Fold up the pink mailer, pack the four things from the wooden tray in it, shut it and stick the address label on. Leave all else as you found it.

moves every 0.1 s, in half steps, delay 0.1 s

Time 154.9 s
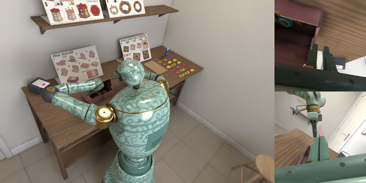C540 R473707531437487423452429551002e577714556 L432724492461582542427501431014e402669422

L443492503474556508500
L447492508474560508500
R500500500 L446492510474562508500
L445492512474562508500
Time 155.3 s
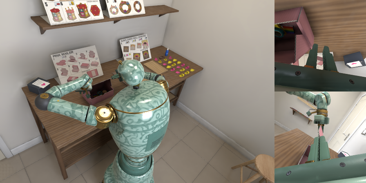C540 R473707531437487423452429551002e577714556 L420723493475588540406487468014e399669408

L449496522471562509500
L455500539471562509503
L462506559473562510500
L469510576473560510493
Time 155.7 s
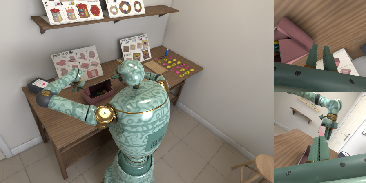C540 R473707531437487423452429551002e577714556 L409723500486595529403480517017e400666411

L481514587474558508500
L494516592477554508493
L525516588482542507500
L557516581488528506500
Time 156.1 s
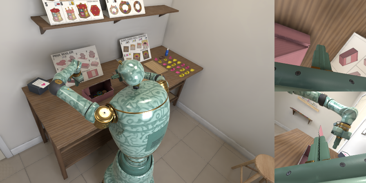C540 R472707531437487423452429551002e577713557 L406726519491598516420484558000e407665434

L575518574494518505500
L579520572495514504500
L576532565496512502500
L572546555496510502500
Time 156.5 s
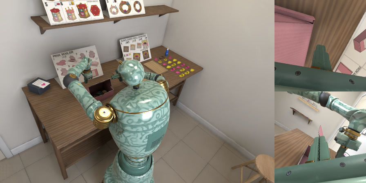C540 R472707531437487423452429551002e577714556 L421730535491599511429486569000e419667454

L554550534
L535550516
R501502498505500504500 L519540501
R502506497513500509500 L510528497
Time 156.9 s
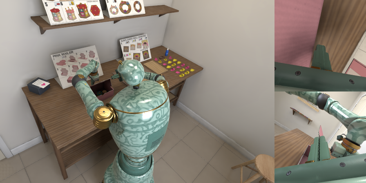C540 R473707531438487423452428551002e577714556 L431741541490599510431487571000e428674464

R506512492527500524500 L505516496
R510520490542500538500 L501506498
R509524491549500545500 L501504498
R508526493550502547500 L500504500
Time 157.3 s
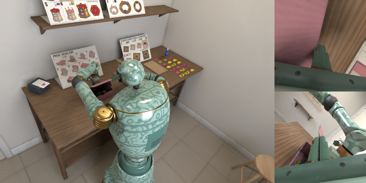C540 R474710530440492420469411532002e577715556 L432743541490599510431486571000e428676464

R505528494552502548500 L500504500
R502526497552502548500 L501504498
R500526500552502548500 L501504498
R497526500552502548500
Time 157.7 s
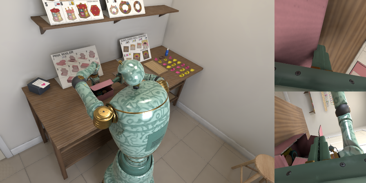C540 R475716529441500419503400497002e577717555 L432744541490599510432486572000e428676465

R496526502552502548500 L501504498
R495524504550502547500
R492522507549502548500 L500504500
R491520509549502548500
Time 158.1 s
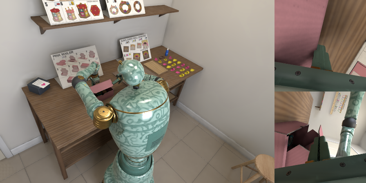C540 R474722530439509421537415462002e577719554 L432744541490599510431486571000e428676465

R490516510547502544500
R490510510538502535500 L501502498
R499500502510500510500
R506492492479500482500
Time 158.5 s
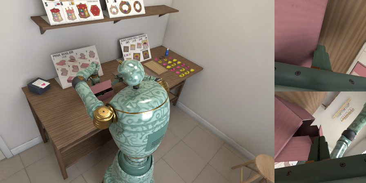C540 R472725532436514425557443441002e577721553 L432745541490599510431486572000e428676465

R511486488463500466500e504488508
R511484488458500459500
R510482490456500458500
R509480491456498458500
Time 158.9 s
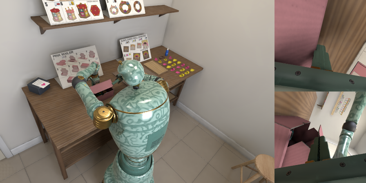C540 R474722530439509422538416460002e578719554 L432745541490599510431486572000e428677465

R508480493458498459500
R505484496465500467500
R502492497478500479500
R501498498493500492515
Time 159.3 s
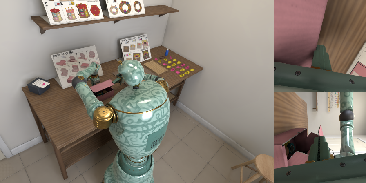C540 R475718528440503420513402486002e578718554 L432745541490599510431486571000e428677465

R500500500498500499512
hold
hold
R501500498
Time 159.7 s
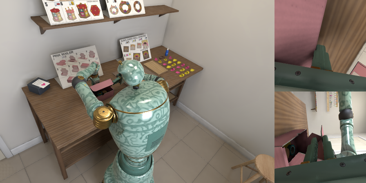C540 R476718528441503420512401488014e578718554 L432745541490599510431486572000e428677465

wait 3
R511500513
R523498526
R525498533
R523494529498500499500
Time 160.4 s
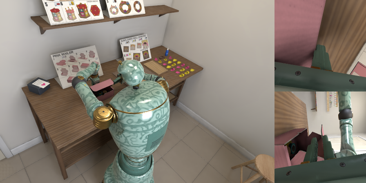C540 R478718531440503420512401488014e580717554 L432745541490599510431486571000e428677465

R518470513
R510446497502498497494
R487448481511500481500
R464466468519500464494
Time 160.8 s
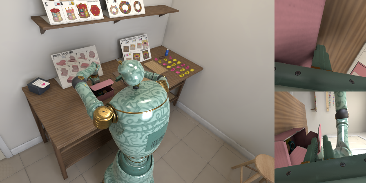C540 R481712535441503420511401488012e582714556 L432745541490599510431486571000e428677465

R448482459524500453500
R440496454525502452495
R442512448519502464500
R454526447510502483500
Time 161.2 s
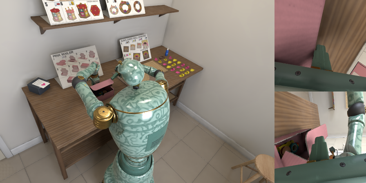C540 R471708527446534423480406472000e571703561 L432745541490599510431486571000e428677465

R474532464510502500500
R490532483515500513500 L501500498
R498530493527500527500 L500502500
R500526497538500535500 L500504500
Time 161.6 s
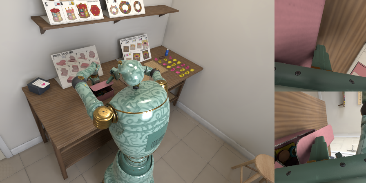C540 R464714519447543427477410464000e565703561 L432745541490599510431486571000e428677465

R500520500543500539500 L500506500
R500520500544502542500 L501506498
R498520503544502542500
R496520505542500541500 L501506498
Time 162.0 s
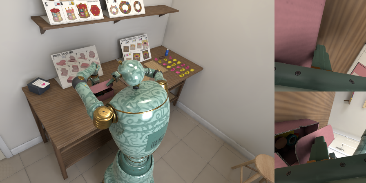C540 R464719519434546441502422437000e571706560 L432746541490599510431486571000e428677465

R495520506543500539500e529508494
R495522506543500539500e528508493 L500508500
R494520508544500542500 L500510500
R493520510544502542500 L500512500
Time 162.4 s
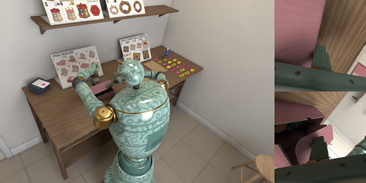C540 R463723519420540455522450416000e578708559 L432746541490599510431486571000e428677465

R493522510542502538500 L500514500
R494522508538502535500 L500512500
R499526504532502531500 L500514500
R503530500523502522500 L500520500
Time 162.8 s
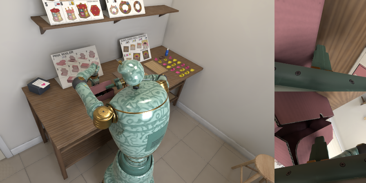C540 R462727521410526465532486406000e582713556 L431748541490599510431486571000e428679465

R505534496515502511500 L502522501
R506532495 L502520501
R505520496500500500500
L501506498
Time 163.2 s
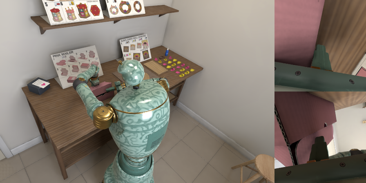C540 R463733520407520469532501405000e585718553 L431752542491599510431486571000e429681466

hold
hold
R513498489494500488500 L500506500
R522490477490496476500 L500510500
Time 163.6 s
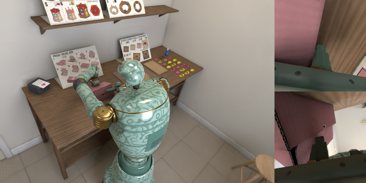C540 R464734519407520468533501405000e585718553 L431752542491599510431487571000e429681466

R512470484505488466500 L500510500
R496448499521480461500
R484440508528476458500
R477442515527476463500
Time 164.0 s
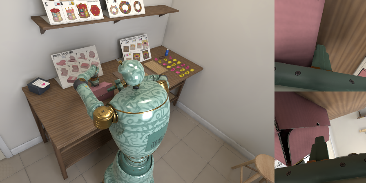C540 R466728517417541463539496408000e581710557 L431752542491599509431487572000e429682466

R458464531517484477500
R442490542
R457518528501498498500e462500502
R485536507 L499504502
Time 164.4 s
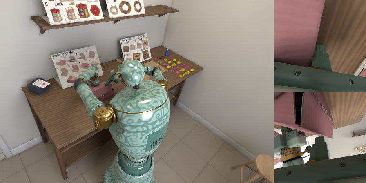C540 R457721523431560460549500413000e565699562 L431753542492599509431488572000e429682466

R504542495 L495494506
R510544490500502500500 L491480509
R509544491 L490456503
R508542493 L491440496
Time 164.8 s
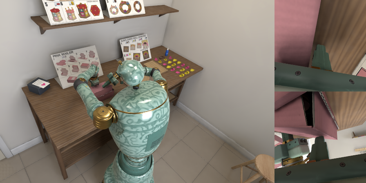C540 R456728523431560460550500413000e564702562 L430751543491599509431487572000e429681466

R506534495 L491440491
R505526496 L494452491
R502516497 L498472493
R503502500 L498486496
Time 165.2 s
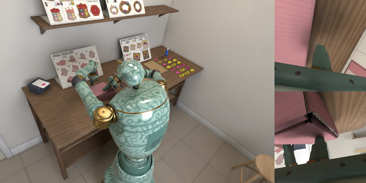C540 R457736522430560460549500413000e566706561 L428740541490599510431486571000e427674464

R508480506 L492470487
R513458512 L485446477
R516446512 L481432469
R516450512 L482438470
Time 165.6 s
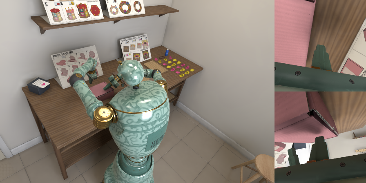C540 R459732523430560461549500413000e567704561 L426733539490599510431486571000e425669461

R509468509 L489462482500500500500
R503488502
hold
hold
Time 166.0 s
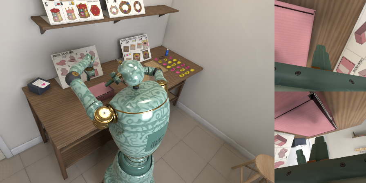C540 R461725525431560461549500413000e569700562 L424724535490599510432486571000e422664457

L501498498
L503498500501502498500
L506502505502506497500
L509506511506510495500e498502499
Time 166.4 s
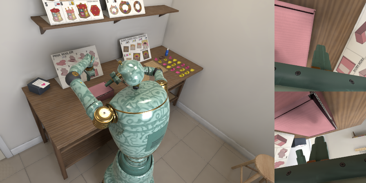C540 R461725525431560461549500413000e569700562 L424724535491599511432486572000e422664457

L514506518511514491500e495504496
L521506523517520487500e489510492
R501500498 L526506529522524484500e486516492
L530506537526526482500e487516491
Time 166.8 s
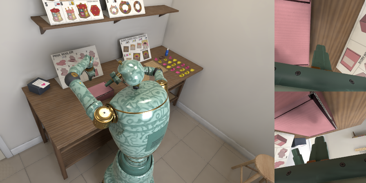C540 R461725525431560461549500413000e569700562 L428726539500598521441484579000e421665456

L534500542533528482500e484518491
L534492545539528481500e482520487
L533484549544526480500e482522484
L530474554551524481500e480526483
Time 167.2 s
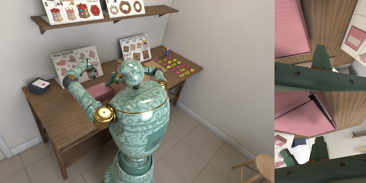C540 R461725525431560461549500413000e569700562 L435725549520589542454470584000e418669454

L520464554557518482500e477530478
L507452555562510483500e478528476
L491440550564500487500e478530476
L471436546566490491500e477532474
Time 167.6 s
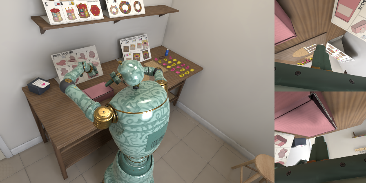C540 R461725525431560461549500413000e569700562 L438717561535561571458443570000e414674450

L448434537564480494500e479532475
L423438528560470499500e480534473
L403442514554460504500
L385456498547452507500e482536470
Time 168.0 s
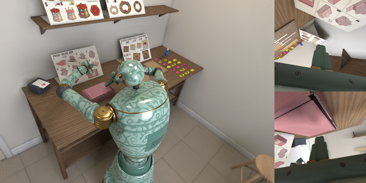C540 R461726525431560461549500413000e569700562 L425704569522523595449420531000e410680445

L371470480537444510500e482538470
L358488463526436512500e485534469
L357504448515432513500e487530471
L363516433504432515500e488530472
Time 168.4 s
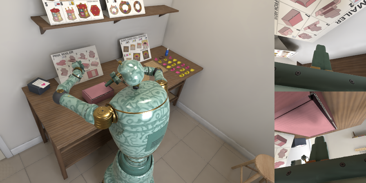C540 R461725525431560461549500413000e569700562 L397699564480499598452413489000e406687439

L370534420494434515500e490528473
L382542411486436512500e492524474
L398546406479440512500e493522475
L413550402473444510500e495520476
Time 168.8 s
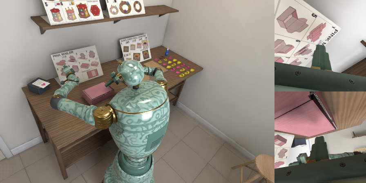C540 R461726525431560461549500413000e569700562 L370706547438500578470408476000e404693433

L429548404470450508500e495518479
L443546409469456505500e497516480
L454542417469462505500e497514483
L466534428470470503500e498512486
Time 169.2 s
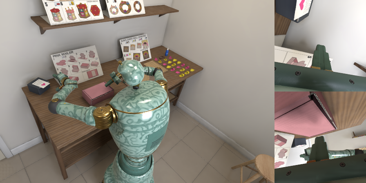C540 R461725525431560461549500413000e569700562 L356717527415510552482402489000e403696428

L475528440474476501500
L481522451480480500500
L489516465486486499500
L494508478492492501500
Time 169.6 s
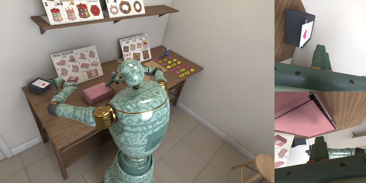C540 R461725525431560461549500413000e569700562 L350723515408517535484401503000e402698425

hold
L501500496498498499500
hold
hold
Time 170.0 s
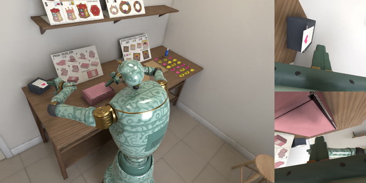C540 R461725525431560461549500413000e569700562 L350723513407518532483402506000e402699424

L499514502
L498532506502502501530
L492554511
L485564514
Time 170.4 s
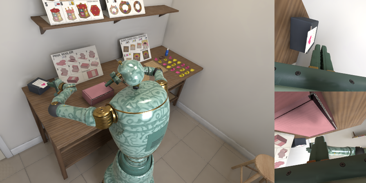C540 R461725525431560461549500413000e569700562 L349728514407517533484401505019e403700425

L472548514500502500500
L462524515
L463508513
L470504510
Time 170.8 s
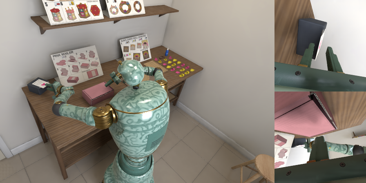C540 R461725525431560461549500413000e569700562 L343737517407517533484401506030e406704431

L484500505
hold
hold
L501498498500500500470
L500498500
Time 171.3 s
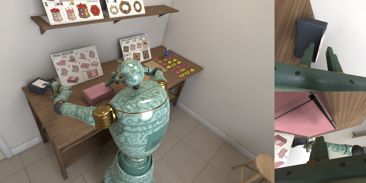C540 R461725525431560461549500413000e569700562 L340738518407517533484401506030e407704433

hold
hold
L501498498
L505484494
